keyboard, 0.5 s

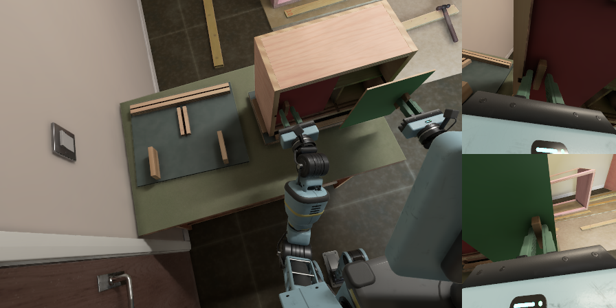R 484 807 438, -26 21 94, 96 0 26, 13. L 112 799 413, -25 22 94, 97 -1 26, 26. Base. Camera 1024, -9 94 32, 100 9 0

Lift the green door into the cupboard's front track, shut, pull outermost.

R> a69 f5 w31 k5 l2 x13 L> a21 r4 s81
